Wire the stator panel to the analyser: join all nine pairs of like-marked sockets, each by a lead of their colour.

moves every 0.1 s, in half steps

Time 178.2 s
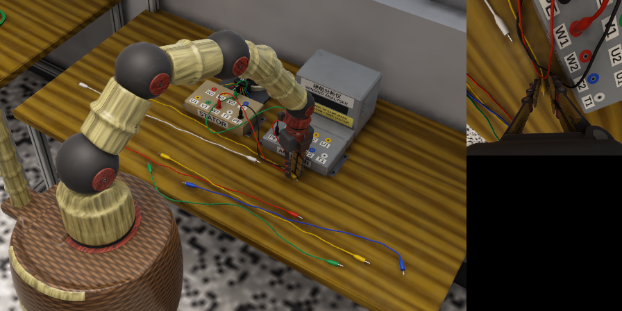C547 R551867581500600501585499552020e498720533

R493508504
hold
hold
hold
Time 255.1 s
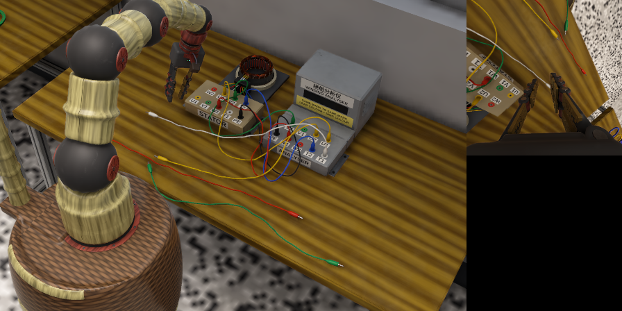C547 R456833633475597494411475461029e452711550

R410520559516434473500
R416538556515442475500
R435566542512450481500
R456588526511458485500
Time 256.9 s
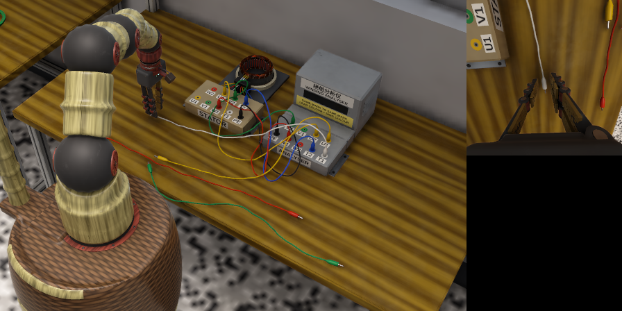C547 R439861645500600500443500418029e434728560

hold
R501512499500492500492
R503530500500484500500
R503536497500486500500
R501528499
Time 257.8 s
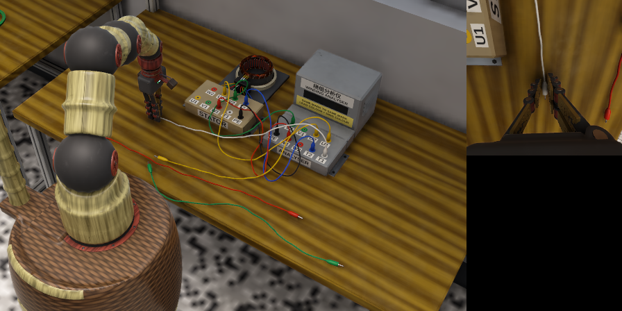C547 R439868646500600500450500413012e434734562

hold
hold
R500480497
R500458497501498499500
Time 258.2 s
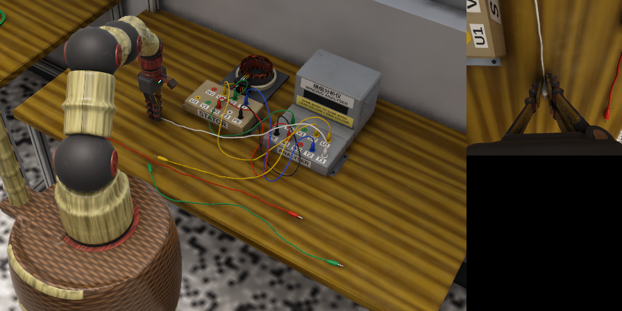C547 R440868645500600500450500413011e434734562

R503430497502494490500
R506416495501488480500
R512408495500482467500
R519410494501478459500e461460481
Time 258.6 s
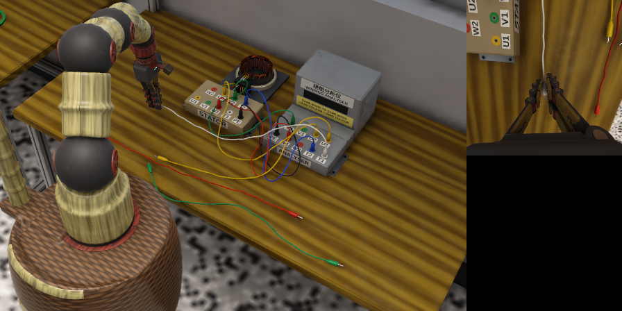C547 R441853645512599502458507410010e430721558

R532416490502476455500e460472474
R544422490503474452500
R557428486503472452500
R567436485504472451500
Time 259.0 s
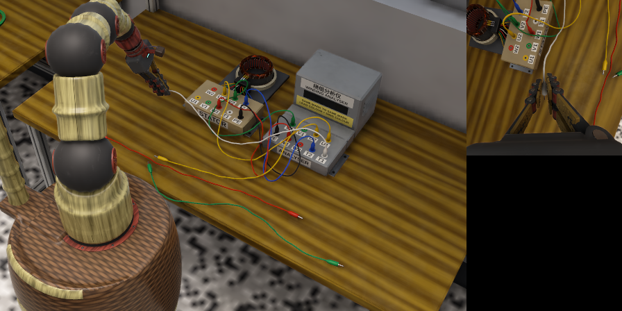C547 R449837644542591509479519404010e424714551

R573446483504474451500
R577456481503474449500
R582464480503472449500
R585472480504472451500
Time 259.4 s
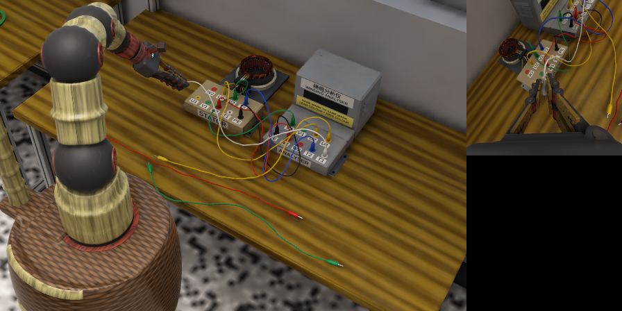C547 R464829640566572521505524403010e423712544

R585474480506472449500
R586478479506472449500
R585484480504472451500
R583494482504472451500
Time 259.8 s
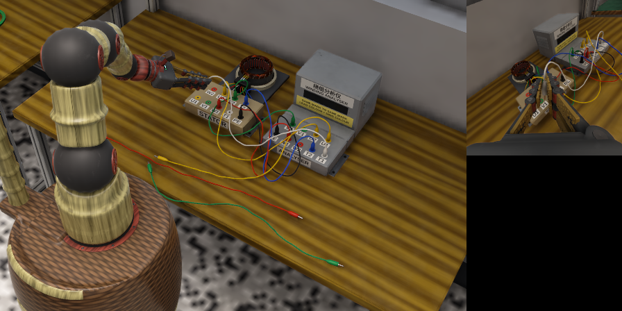C547 R479825637579549535528522406010e427718537

R577514484504472451500
R569536489505472452500
R551556497505474455500
R534570502505476458500
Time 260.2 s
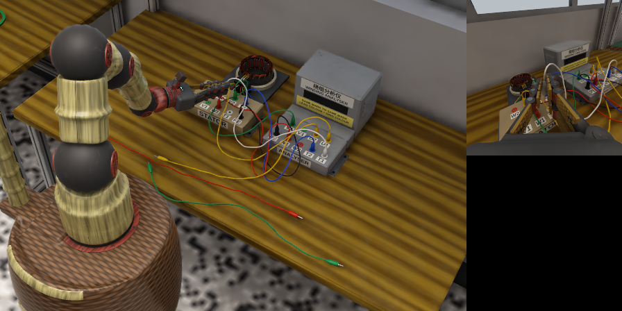C547 R496831636583518553552509415010e433734537

R520576504505480466500
R511574503503484476500
R507554502501490486500
R504534499
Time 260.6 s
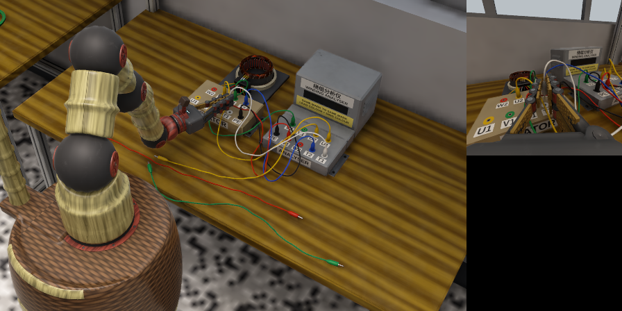C547 R499846637579502562562500421010e437754541

R503514497
hold
hold
hold
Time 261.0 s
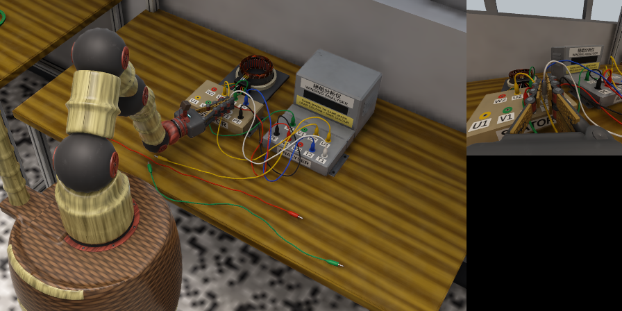C547 R499848637578502562562500422010e437756541

hold
hold
R501498499
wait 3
R499498496
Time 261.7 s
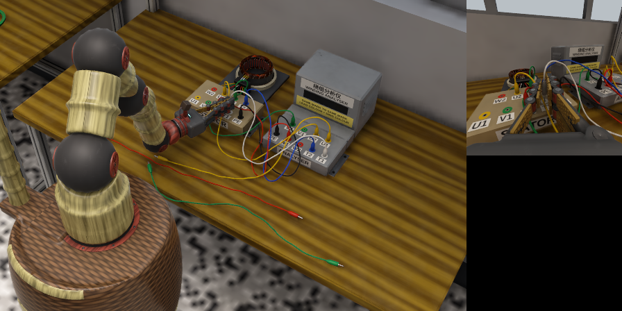C547 R499849637578502562562500422010e438757542

R499500496e501506513
R500502497e500506518
R501504499e503506521
R500508497
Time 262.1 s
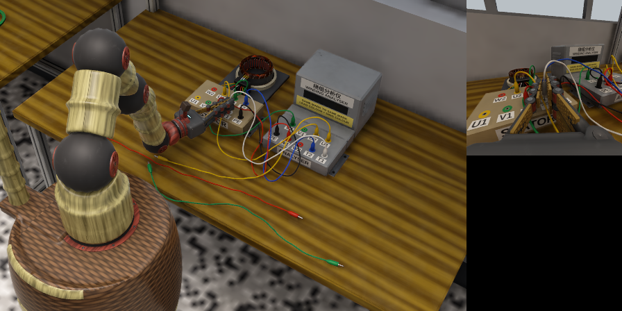C547 R499850637578502562562500422010e438757544

R499508496
hold
hold
R500512494
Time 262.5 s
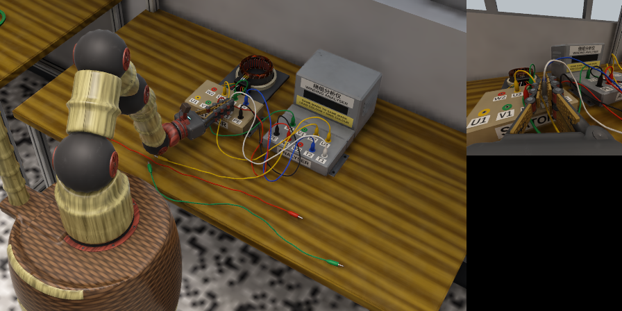C547 R499851638578501562562500422010e438758544

R499524493497500503500
R498534491497500505500
R498540489495500507500
R495548486492500510500
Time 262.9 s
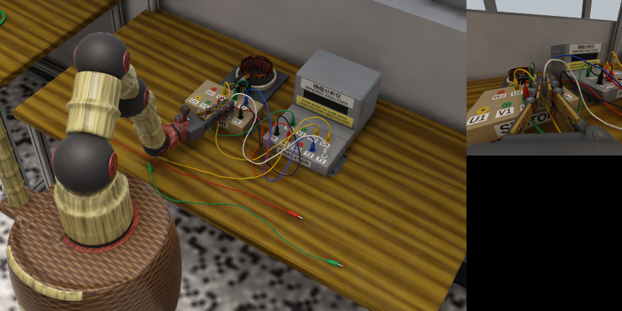C547 R499852638579500562562501421010e438761545

R495556483488498511500
R495556483
R495546483
R498526489493500507500
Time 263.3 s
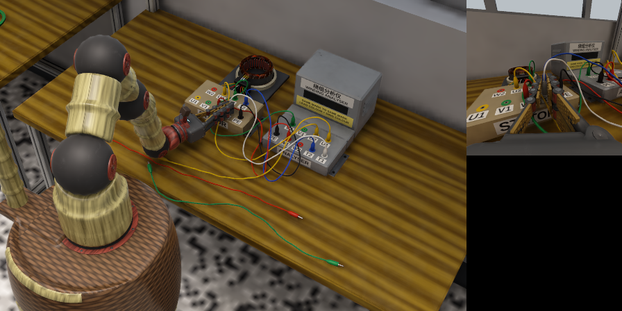C547 R499854638579500562562501421010e438763546

R500506494496500504500
R500500494497498503500
hold
R500500494
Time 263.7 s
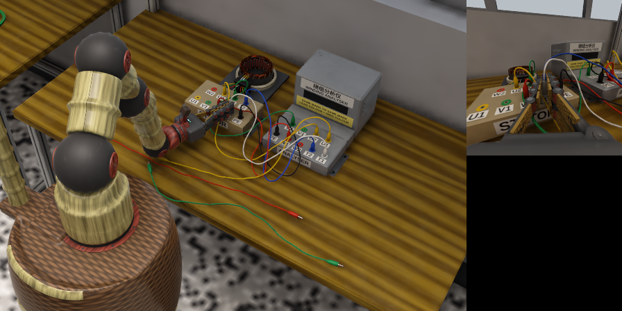C547 R499854638579500562562500421010e438761545

hold
R500502494
R498512491497500505500
R496526490494500508500
R495538486492500510500
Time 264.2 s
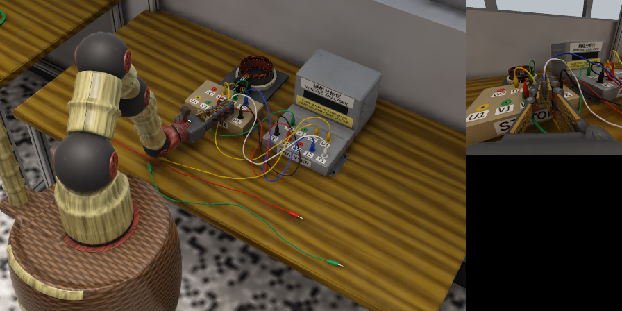C547 R499854638578501562562500422010e438761546

R495550483491500511500
R494552481
R495548483
R498528489493498507500
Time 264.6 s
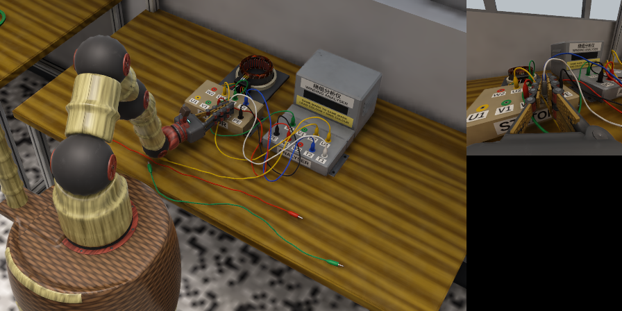C547 R499854638579500562562501421010e438763546

R500504494496498504500
R502500496
R500500494497500503500e499494493
hold
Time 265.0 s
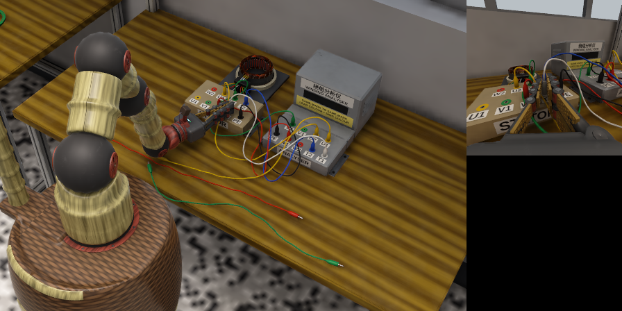C547 R499854638579501562562500421010e438761546

hold
R499498496500500503513
R497498494
hold
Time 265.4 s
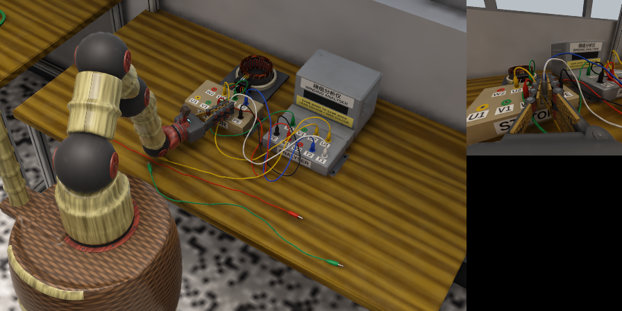C547 R499854638579501562562500421010e438761545

hold
hold
R500496497500500500500
hold
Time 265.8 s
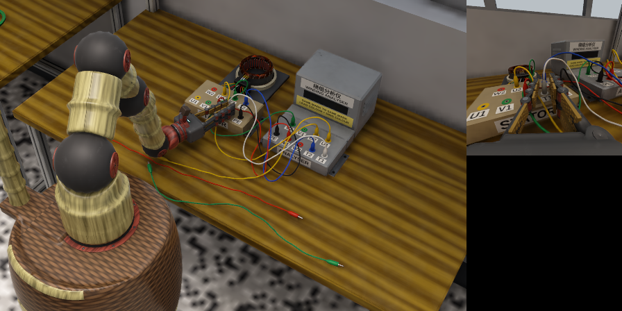C547 R498854637578502562562500421023e438760545

hold
R487492485
R470484473
R454466458498510504500
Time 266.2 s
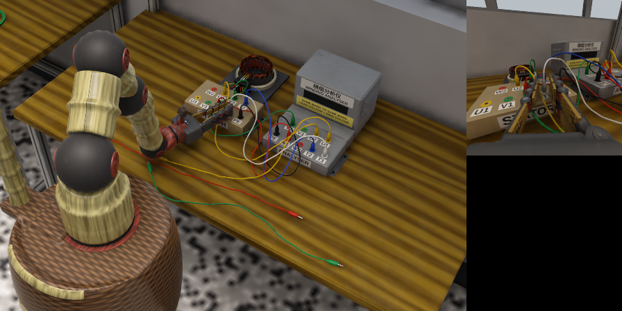C547 R496853635578502562562500422023e436758544

R449446455497520511500
R447424456495532518500
R451414458493540522500
R447414465491544529500
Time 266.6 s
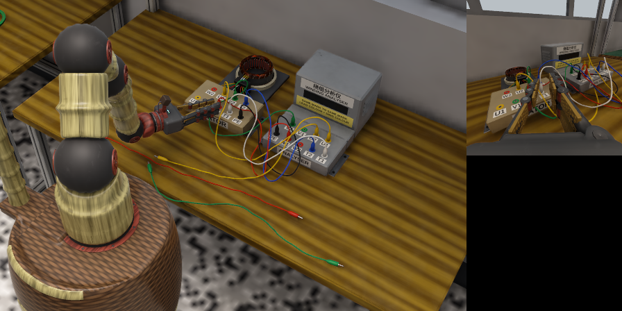C547 R485840626588513546546503411023e426740543

R437426468491544535505
R419448476492544539500
R403474482495542542500
R394498487495538545500
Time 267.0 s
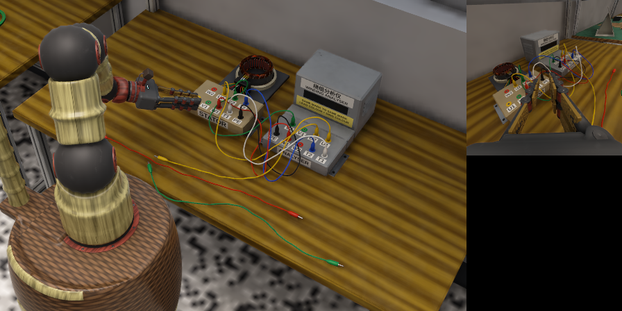C547 R469830621590539519518506402023e417721543

R391512493496536547500
R393518494499534550500
R391520496500532551500
R393520497503528554500
